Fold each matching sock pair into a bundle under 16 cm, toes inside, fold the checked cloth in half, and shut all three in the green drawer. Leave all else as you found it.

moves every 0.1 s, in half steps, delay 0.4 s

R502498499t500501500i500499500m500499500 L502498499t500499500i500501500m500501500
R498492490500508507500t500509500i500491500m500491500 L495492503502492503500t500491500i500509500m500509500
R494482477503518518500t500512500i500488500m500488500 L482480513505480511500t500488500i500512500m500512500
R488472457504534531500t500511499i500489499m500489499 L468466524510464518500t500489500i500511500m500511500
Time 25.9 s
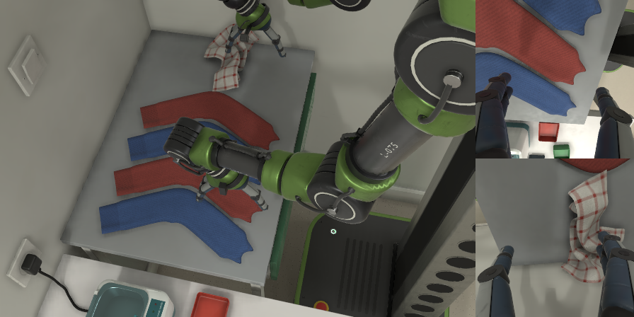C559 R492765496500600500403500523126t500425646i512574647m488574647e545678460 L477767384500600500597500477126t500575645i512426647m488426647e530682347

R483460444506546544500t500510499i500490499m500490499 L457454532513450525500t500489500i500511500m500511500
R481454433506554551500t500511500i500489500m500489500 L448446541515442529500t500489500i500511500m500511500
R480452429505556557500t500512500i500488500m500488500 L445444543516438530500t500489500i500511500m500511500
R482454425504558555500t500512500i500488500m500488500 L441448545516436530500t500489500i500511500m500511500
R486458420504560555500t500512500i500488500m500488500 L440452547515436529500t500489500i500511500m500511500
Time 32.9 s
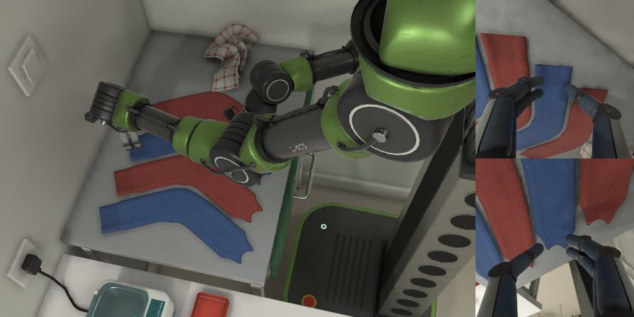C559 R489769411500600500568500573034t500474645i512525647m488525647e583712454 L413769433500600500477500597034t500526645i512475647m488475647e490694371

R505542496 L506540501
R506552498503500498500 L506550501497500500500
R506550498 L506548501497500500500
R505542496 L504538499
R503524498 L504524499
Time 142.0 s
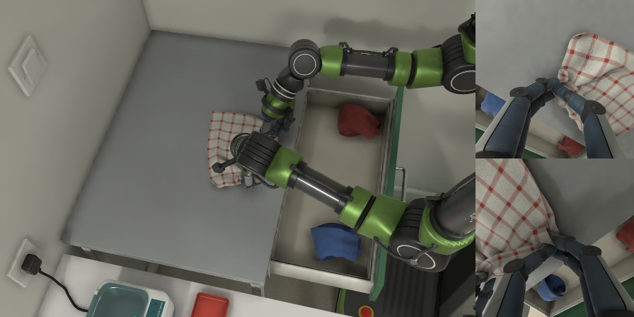C559 R504778437496600501578502562000t500495644i512504646m488502645e606721438 L486777403496600501462497592000t500508646i512499646m488496647e568720340

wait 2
R502500499t500517490i500486492m500488493 L502502499t500479487i500513492m500517490
Rt500502497i500501497m500503498 L502504499t500495495i500498498m500501496
Rt500484501i500512499m500517500 L502502499t500514499i500480500m500483499
Rt500478502i500518500m500522501 Lt500520501i500475502m500482500
Rt500476503i500523501m500522502 Lt500523502i500475502m500477501
Rt500488501i500515501m500513501 Lt500512501i500487501m500487501
Ri500507501 Lt500504500i500496500m500494500
hold
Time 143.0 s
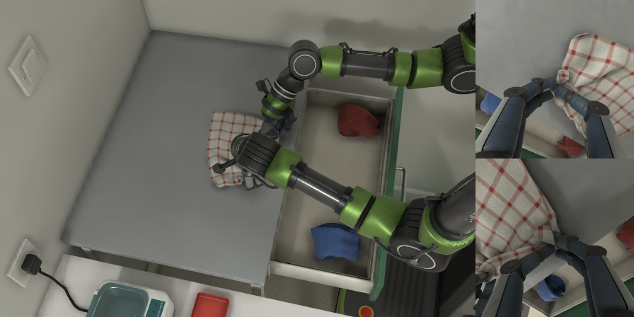C559 R504778437496600501578502562014t500483644i512513645m488515645e606722438 L486778403496600501462497592016t500518645i512484646m488485646e568720340

Rt500501500
hold
hold
R502494499 L502496499
R502480499 L502486499
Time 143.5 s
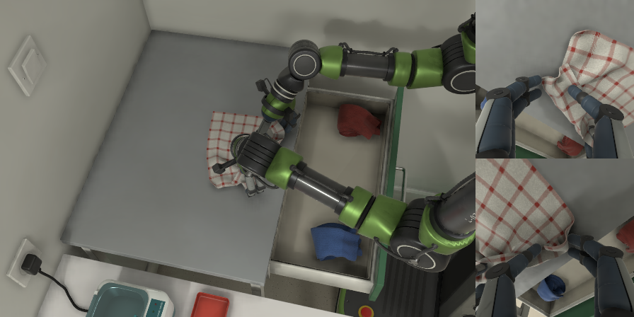C559 R504778437496600501578502562040t500471645i512528647m488528646e606722438 L486778403496600501462497592040t500529645i512472647m488473647e568720340

R500464500 L502476499
R498446501 L502462499
R488434504500502500500 L500452500
R459446516499508498500 L494448502
R428468528499516498500 L486450505500496500500
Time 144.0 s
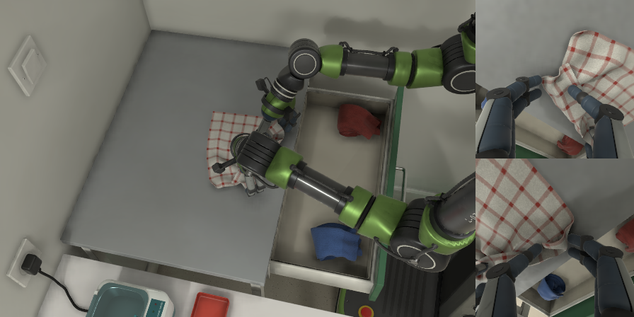C559 R504774437496600501578502562039t500472645i512528647m488528646e606722438 L486775403496600502462497592039t500529645i512472647m488473647e568720340

R403492537499522496500 L470464510499482498500
R391508542499524496500 L455480517499468496500
R387516544499524496500 L440496521499456496500
R392518543499522498500 L433506524499454496500
R407516537500520500500 L440508521500460497500
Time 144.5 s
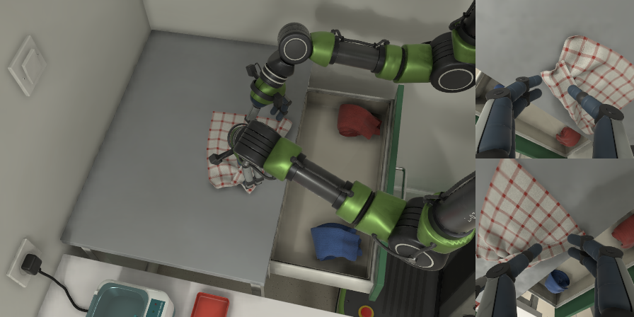C559 R494766441497600501583502556039t500472645i512528647m488528646e596720439 L483766404496600501459497591039t500529645i512472647m488473647e566720341

R426512529500516500500 L452508517499468498500
R455506517 L472504509500480500500
hold
hold
hold
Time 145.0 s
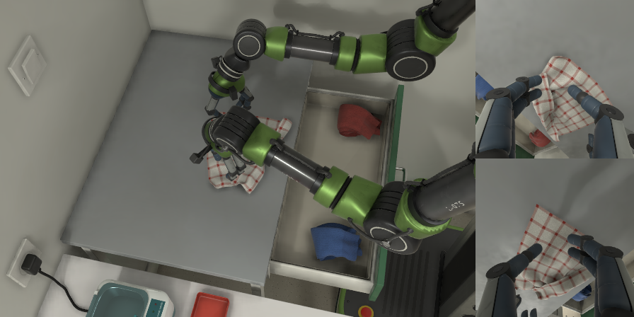C559 R472770449500600500590500543039t500472645i512528647m488528646e574713443 L471767408500600500434500575039t500529645i512472647m488473647e555716348

hold
hold
R500508497502502499500 L496510498502494496500
R499518496 L492522499504488492500
R501528494502504496500 L488536497506484488500
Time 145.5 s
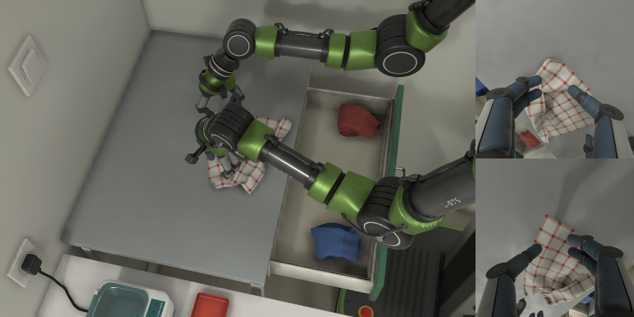C559 R470771450500600500591500541039t500472645i512528647m488528646e571712444 L469768409500600500431500572039t500529645i512472647m488473647e554716349

R501534494 L488544497509484488500
R500534497 L493546498505488491500
R500530497 L499542498
R502524499 L502534499
R503518498 L503524498
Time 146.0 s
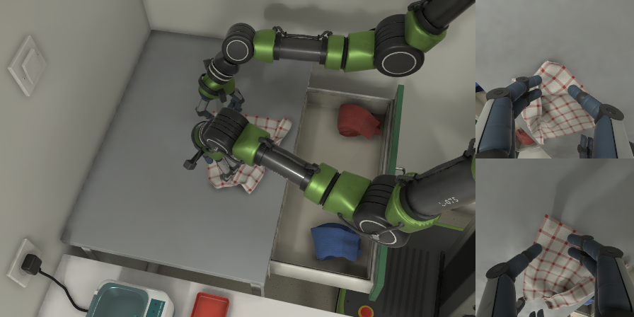C559 R469776449502600501592498539039t500472645i512528647m488528646e570711443 L467774409506600504425502566039t500529645i512472647m488473647e551715350

R502510499 L503514498
hold
hold
Rt500499501
hold
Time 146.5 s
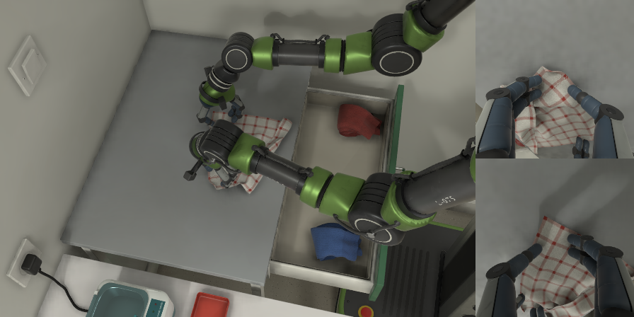C559 R469780449502600501592498539039t500472645i512528647m488528646e569711443 L467780409507600505424502564039t500529645i512472647m488473647e550714350

R503504500
Rt500504500i500495500m500496500 L503506500t500496500i500505500m500505500
R503506500t500505500 L503508500
R503506498i500495500m500496500 Lt500496500i500505500m500505500
Rt500505500i500495500m500496500 L504506499t500496500i500505500m500505500
Rt500505500i500495500m500496500 L504506499m500505500
Rt500505500i500495500m500496500 Lt500496500i500504500m500505500
